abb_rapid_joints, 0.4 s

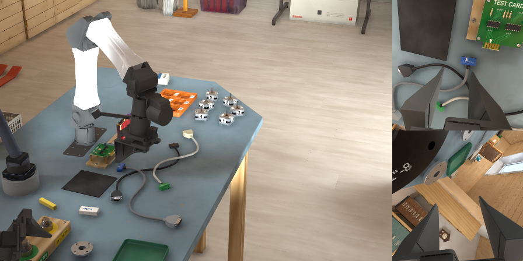R joints -57 -2 128 67 19 -66, 286 -377 111, 75 58 -32, -33 75 58, 75. L joints 28 6 115 61 80 22, 246 148 56, -12 -13 -98, 10 98 -14, 48. Camera 866 -1305 943, -23 86 -46, 96 26 0
T_ROB_R: MoveAbsJ [-56.9,-2.0,128.5,66.9,19.5,-66.2], vmax, fine, tool0;
T_ROB_R: g_MoveTo 75.0;
T_ROB_L: MoveAbsJ [28.4,5.6,115.4,61.3,80.1,21.8], vmax, fine, tool0;
T_ROB_L: g_MoveTo 48.4;

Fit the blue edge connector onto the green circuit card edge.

T_ROB_L: MoveAbsJ [28.0,5.9,119.8,59.1,82.3,31.1], vmax, fine, tool0;
